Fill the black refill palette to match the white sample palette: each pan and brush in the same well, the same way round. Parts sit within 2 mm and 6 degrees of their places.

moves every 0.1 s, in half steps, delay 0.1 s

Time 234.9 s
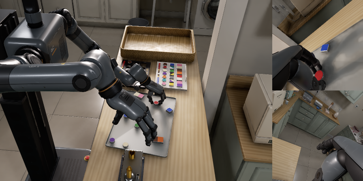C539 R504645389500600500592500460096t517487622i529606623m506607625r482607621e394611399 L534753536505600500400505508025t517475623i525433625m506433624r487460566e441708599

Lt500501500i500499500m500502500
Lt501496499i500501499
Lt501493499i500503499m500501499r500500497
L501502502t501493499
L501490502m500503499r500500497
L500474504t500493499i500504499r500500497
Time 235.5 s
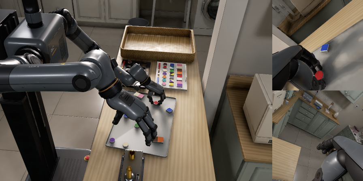C539 R504645389500600500592500460096t517487622i529606623m506607625r482607621e394611399 L535753536505600500400505508022t517474624i525435625m506435625r487460564e441708599

L495452516r500500497
L491440537500502500500r500500497e496482539
L481450570499502503500e478476560
L474470599499502503500r500499498e456474574
L467486611499502503500e442470577
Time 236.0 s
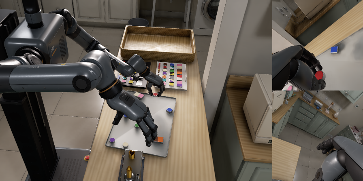C539 R504645389500600500592500460096t517487622i529606623m506607625r482607621e394611399 L532742544504600499400504509021t516473624i525435625m506436625r487460560e439704607

L466494612499502503500
L462498610499504503500t501493498r500499499
L459500609499504503500
L457500608499502503500
L454500607499502503500
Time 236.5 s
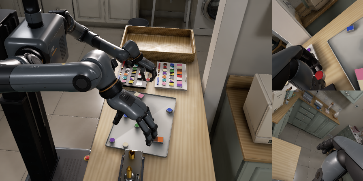C539 R504645389500600500592500460096t517487622i529606623m506607625r482607621e394611399 L523740575502600498401502511021t516473623i525435625m506435625r487458558e421694627

L451502607499502503500
L448500604500502504500
L445500603500502504500e437420535
L444502601499502503500
L441504601499502503500
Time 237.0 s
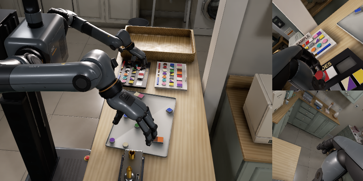C539 R504645389500600500592500460096t517487622i529606623m506607625r482607621e394611399 L509740604499600497401500513021t516473623i525435625m506435625r487458558e401675639

L441510596499504503500
L451526577
L464538554
L482538530501500502500
L494532510
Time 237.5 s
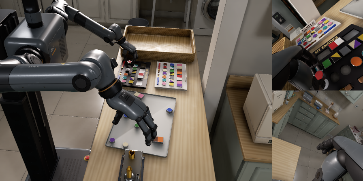C539 R504645389500600500592500460096t517487622i529606623m506607625r482607621e394611399 L495745627498600496401499515021t516473623i525435625m506435625r487458558e390661641

L500518500501500502500
hold
hold
hold
hold
L498502501
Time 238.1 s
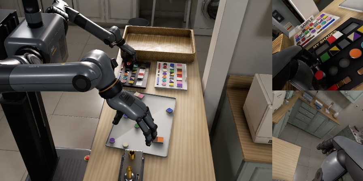C539 R504645389500600500592500460096t517487622i529606623m506607625r482607621e394611399 L494749628497600497401498515021t516473623i525435625m506435625r487458558e390663641

L497504499
L500504500
L503504501
L503504501
L503504501502500499500t501495499i500503499
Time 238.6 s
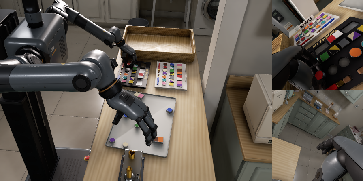C539 R504645389500600500592500460096t517487622i529606623m506607625r482607621e394611399 L494750628497600497401498515021t516473623i525435625m506435625r487458558e391664641

L503504501504500498500t500498500i500501500m500501500
L500504500506500499500t500501500i500499500m500499500
L499502498t500501500i500498500m500498500
Lt500502500i500498500m500497500
Lt500502500i500497500m500497500
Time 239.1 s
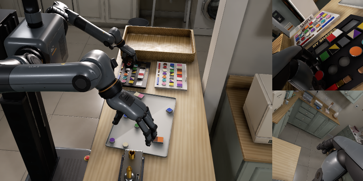C539 R504645389500600500592500460096t517487622i529606623m506607625r482607621e394611399 L494751628498600500401498515024t516475624i525434624m506434625r487458558e390666640

Lt500504500i501494500m500493500r500500501
Lt500503500i501493500m500493500r500501505
Lt500501500i501493500m500494500
Lm500495500r500501505
L503498501i500497501m500496501r500501504
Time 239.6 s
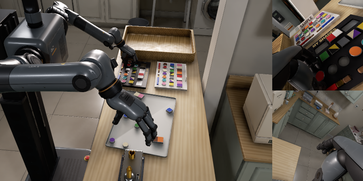C539 R504645389500600500592500460096t517487622i529606623m506607625r482607621e394611399 L494751628498600500401498515033t516478624i526428624m506429624r487459563e390666640

L502488499
L502478499r500500502
L500484500i500501500m500501500
L500494500502500499500i500503500m500502500
Lm500503500
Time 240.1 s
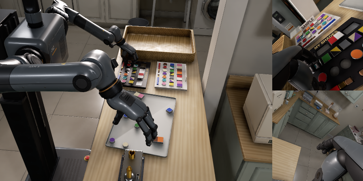C539 R504645389500600500592500460096t517487622i529606623m506607625r482607621e394611399 L494748628498600500401498515035t516478624i526426625m506426625r487460566e389664641

hold
L502496499t500502500i500499500m500499500
L505478493m500499500
L512460480
L532460446500498500500
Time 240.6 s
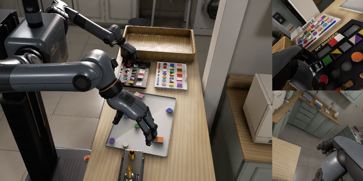C539 R504645390500600500592500460096t517487622i529606623m506607625r482607621e394611399 L495745627499600500401499515036t516479624i526427625m506427625r487460566e389664641

L552472412
L560484394499498498500
L559494388
L553500384
L547500383499498498500
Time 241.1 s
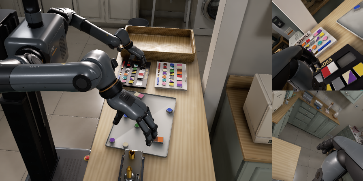C539 R504645389500600500592500460096t517487622i529606623m506607625r482607621e394611399 L509739601499600500401499514036t516480624i526427625m506427625r487460566e401675639

L542498381
L537498380499498498500
L529500379
L524500377499500498500
L519500376500498496500
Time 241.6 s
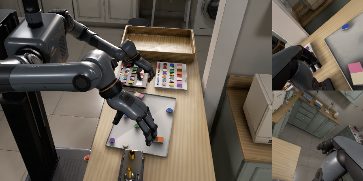C539 R504645389500600500592500460096t517487622i529606623m506607625r482607621e394611399 L519739568500600500401500512036t516480624i526427625m506427625r487460566e421694627

L511500375
L504500375
L498500376
L491500375499498498500e546526422
L485500376e541520421
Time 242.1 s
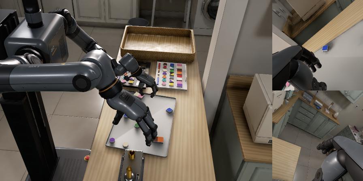C539 R504645389500600500592500460096t517487622i529606623m506607625r482607621e394611399 L521739533502600500401502511036t516480624i526427625m506427625r487460566e437706606

L477500376499498498500e534518415
L471500377e525514413
L466500380499500498500e521510413
L460500381499498498500e516506413
L453500382e527494421
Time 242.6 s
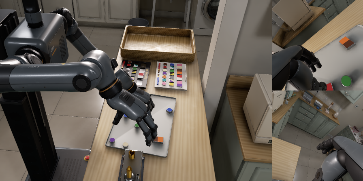C539 R504645389500600500592500460096t517487622i529606623m506607625r482607621e394611399 L514739500503600500401503509036t516480624i526427625m506427625r487460566e445710583

L450498384e529486425
L446500388499500498500e512488418
L441502393e496492413
L445504404e501484427
L454508425497498499500e521472447
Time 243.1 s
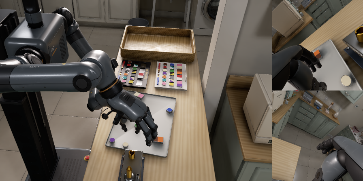C539 R504645389500600500592500460096t517487622i529606623m506607625r482607621e394611399 L499740469505600500400504508036t516480624i526427625m506427625r487460566e450708560

L472518458e528472476
L490524485e523482496
L499516498e513492502
hold
hold
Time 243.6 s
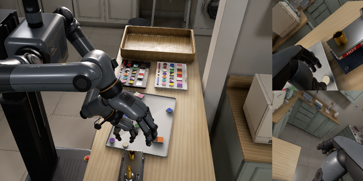C539 R504645389500600500592500460096t517487622i529606623m506607625r482607621e394611399 L494744461505600499400505507036t516480624i526427625m506427625r487460566e455702553

hold
hold
Le482514496
Le460526490
Le451528486
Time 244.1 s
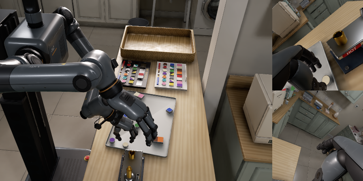C539 R504645389500600500592500460096t517487622i529606623m506607625r482607621e394611399 L494744461505600499400505507036t516480624i526427625m506427625r487460566e453704553

L498500501e453524485
L499502503502500499500e469516490
hold
hold
hold
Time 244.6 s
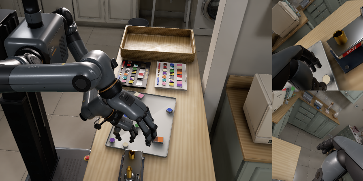C539 R504645389500600500592500460096t517487622i529606623m506607625r482607621e394611399 L494744461505600500400505508036t516480624i526427625m506427625r487460566e444709550

hold
L499520498e509496504
L498538496t500498500i500502500m500502500e518492508
L501540497t501496499i500504499m500502499e521490509
L500532500t500498500m500502500e521490509
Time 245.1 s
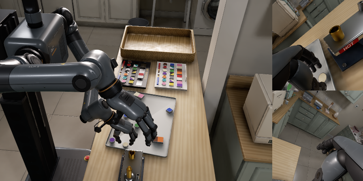C539 R504645389500600500592500460096t517487622i529606623m506607625r482607621e394611399 L494749460505600500400505508035t516479624i526428625m506428625r487460566e446708551

L501520502t500496500i499506500m500505500e518490508
L500508500i500504500e515492506
Lt500496500i500504500m500505500e508496502
Lt500496500i500505500m500505500
Lt500496500m500505500
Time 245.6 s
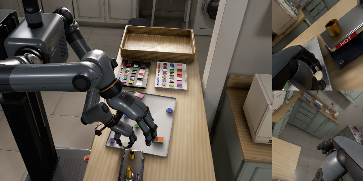C539 R504645389500600500592500460096t517487622i529606623m506607625r482607621e394611399 L494753460505600500400505508024t516474623i525434624m506434625r487460566e450706552

Lt501500500i500499500m500501500
Lt501496499i500501499m500501499
Lt501493498i500502499m500502498r500500497
L500498500
L500486500i500503500m500504499r500500497e515490506
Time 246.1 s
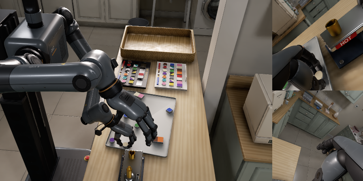C539 R504645389500600500592500460096t517487622i529606623m506607625r482607621e394611399 L494753460505600500400505508022t517473623i525435624m506435624r487460565e450706552

L502468504i500504499r500500497e526482511
L513452520r500500497e529484523
L528442542t500494499r500500497
L544454572498502501500
L557472599i500502500r500499498
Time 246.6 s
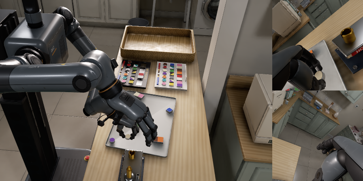C539 R504645389500600500592500460096t517487622i529606623m506607625r482607621e394611399 L498742467505600499400505508021t517474623i525436624m506436625r487460560e456703557

L560488613499502503500
L557496617
L552500620
L546500621501502502500
L538500623
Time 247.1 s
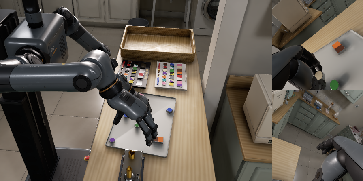C539 R504645389500600500592500460096t517487622i529606623m506607625r482607621e394611399 L513740498503600499400503509021t517473623i525436625m506435625r487459559e456703583

L532500624e472478599
L524500626499502503500e465472599
L517500627e457466596
L510500627e451460593
L502500629501502502500e446454589
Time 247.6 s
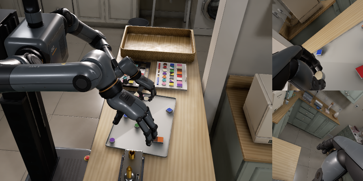C539 R504645389500600500592500460096t517487622i529606623m506607625r482607621e394611399 L520740533501600498401502511021t517473623i525436625m506435625r487459559e447697611

L493500629e440446586
L486500629e434438579
L478500626499502503500e431428574
L470502624e431416565
L464500622
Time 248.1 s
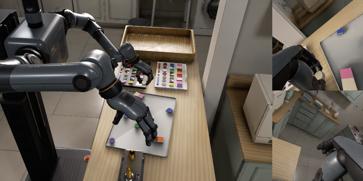C539 R504645389500600500592500460096t517487622i529606623m506607625r482607621e394611399 L517740568500600497401500513021t517473623i525436625m506435625r487459559e430681633

L459500621499502503500
L451502618
L448500613
L454502591
L461506570501502502500
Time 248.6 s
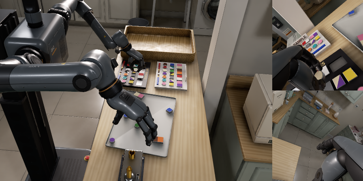C539 R504645390500600500592500460096t517487622i529606623m506607625r482607621e394611399 L504740600499600497401499514021t517473623i525436625m506435625r487459559e413651644

L465506560e488436495
L464512559e490452494
L461528558499500503500e477488499
L464538551e468518504
L480538529e480532504
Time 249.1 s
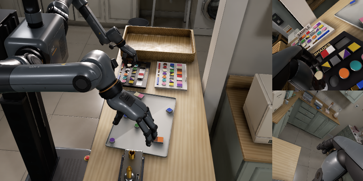C539 R504645389500600500592500460096t517487622i529606623m506607625r482607621e394611399 L494744616497600497401498515021t517473623i525436625m506435625r487459559e408638644

L493530508e493526504
Lt499494499i500503499r500499499
hold
L500500500
hold
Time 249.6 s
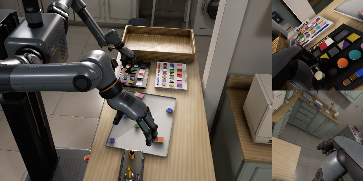C539 R504645389500600500592500460096t517487622i529606623m506607625r482607621e394611399 L492749618497600497401498515021t516474623i525436625m506435625r487458558e405643644

hold
L499502503
L497506504500502500500
L499506503
L501504502
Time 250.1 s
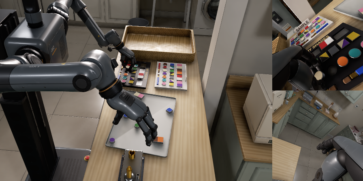C539 R504645389500600500592500460096t517487622i529606623m506607625r482607621e394611399 L492750619497600497401498516021t515474623i525436624m506435625r487458558e405643644

L503504501
L503504501t501495499m500502499
L503504501504500500500t500498500i500501500m500501500
L502502499506500499500t500501500i500499500m500499500
Li500498500m500498500
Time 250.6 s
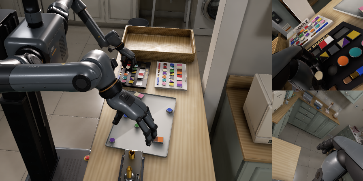C539 R504645389500600500592500460096t517487622i529606623m506607625r482607621e394611399 L493751619497600499401498516022t516475624i525436625m506436625r487458558e406644644

Lt500502500i500497500m500497500
Lt500502500i500497500m500497500
Lt500505500i501493500m500494500r500501501
Lt501503500i501492500m500494500r500501505
Lt501501500i501492500m500494500r500501505
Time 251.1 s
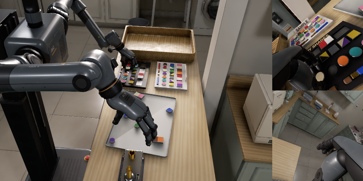C539 R504645389500600500592500460096t517487622i529606623m506607625r482607621e394611399 L493751619498600499401498516030t516479624i525432624m506432624r487458558e405645644

Lm500494501r500501506
Li500496501r500501504
L503488501m500495501r500501503
L503478501
L501484497i500499500m500499500r500500501
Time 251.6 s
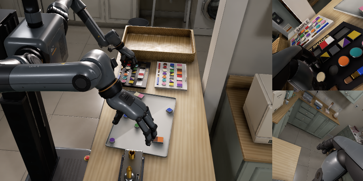C539 R504645390500600500592500460096t517487622i529606623m506607625r482607621e394611399 L493749619498600500401498516036t516479624i526425625m506426625r487460566e405644644

L499494498i500502500m500502500
Li500503500m500503500
hold
L500496500t500503500i500498500m500498500
L505478493502502499500t500504500i500496500m500496500
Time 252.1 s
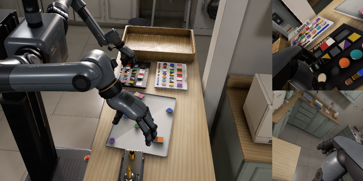C539 R504645389500600500592500460096t517487622i529606623m506607625r482607621e394611399 L493748619498600499401498516034t516479624i526428625m506428625r487460566e405642644

L509460479500506500500
L516466459498512501500
L524480444500518500500
L531484440500518500500e530506500
L532490437500520500500e516534505
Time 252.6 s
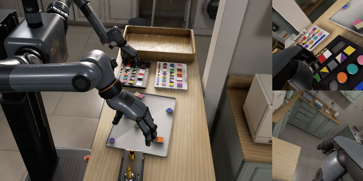C539 R504645389500600500592500460096t517487622i529606623m506607625r482607621e394611399 L497740609498600500403498526042t516482624i526424625m506424625r487460566e411635643

L535496422498524501500e514566508
L539496408497528499500
L542496393499534498500
L544498385499536498500
L545498377497538499500
